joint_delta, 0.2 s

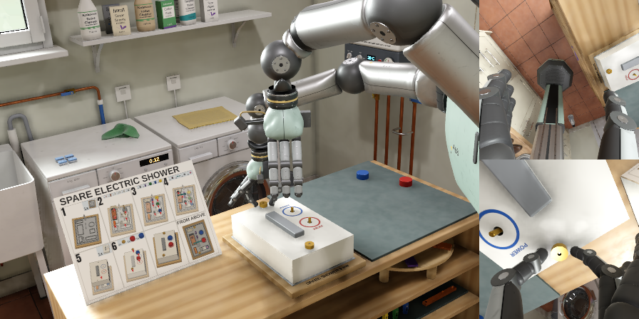R joints 82 59 -99 64 -74 3 93, 550 -533 121, 0 0 -100, 100 4 0, 32, tips 0 -26 145, 23 101 131, 0 24 147, -23 97 134. L joints 138 3 -116 94 -63 46 -89, 484 -29 440, 0 0 -100, 0 -100 0, 126, tips 0 76 145, 23 -74 147, 0 -74 147, -23 -74 147. Torso joints 908. Base. Camera 494 999 903, 7 -92 -38, -100 -5 -6

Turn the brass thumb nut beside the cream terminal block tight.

R532497440506522527224501t500500500i500501499m500500500r500505495 L498500500501501498501500 T501 B500500500
